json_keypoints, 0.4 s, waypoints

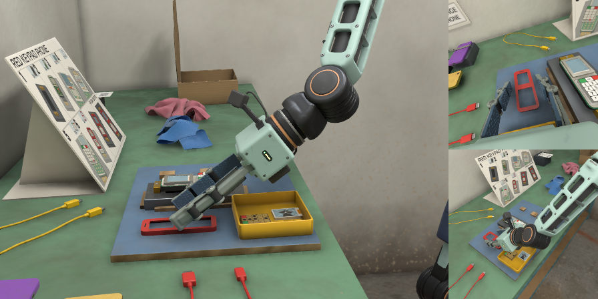R 808 58 45, 76 -29 -59, -36 -93 0, 62. Camera 1084 879 375, -37 -89 -27, -92 40 -4
{"arm": {"points": [717.0, 93.0, 114.9, 822.5, 96.5, 44.7, 793.2, 20.0, 44.7]}}

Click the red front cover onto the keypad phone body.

{"arm": {"points": [717.0, 92.9, 106.9, 822.4, 96.5, 36.7, 793.2, 20.0, 36.7]}}
